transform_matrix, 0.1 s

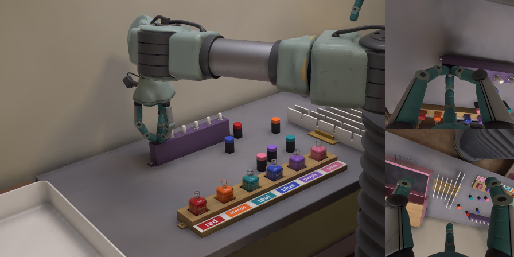R 433 -130 300, 0 0 -100, 0 100 0, 142, tips 0 -82 147, 71 41 147, -71 41 147. L 610 371 68, 0 0 -100, 78 -63 0, 5, tips 0 11 145, 9 -5 145, -9 -6 145. Base. Camera -531 749 616, 85 -34 -41, -40 -91 -6
right matrix: -1.000 0.003 -0.003 0.433 0.003 1.000 0.001 -0.130 0.003 0.001 -1.000 0.300; gripper: 0.142; thumb: 0.000 -0.082 0.147; index: 0.071 0.041 0.147; middle: -0.071 0.041 0.147
left matrix: 0.629 0.777 -0.003 0.610 0.777 -0.629 0.000 0.371 -0.002 -0.003 -1.000 0.068; gripper: 0.005; thumb: 0.000 0.011 0.145; index: 0.009 -0.005 0.145; middle: -0.009 -0.006 0.145
base: 0.000 0.000 0.000

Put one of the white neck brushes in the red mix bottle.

right matrix: -1.000 0.003 -0.002 0.433 0.003 1.000 0.001 -0.130 0.002 0.001 -1.000 0.300
left matrix: 0.629 0.777 -0.004 0.610 0.777 -0.629 0.000 0.371 -0.002 -0.003 -1.000 0.070; thumb: 0.000 -0.005 0.136; index: -0.011 0.006 0.131; middle: 0.010 0.006 0.132
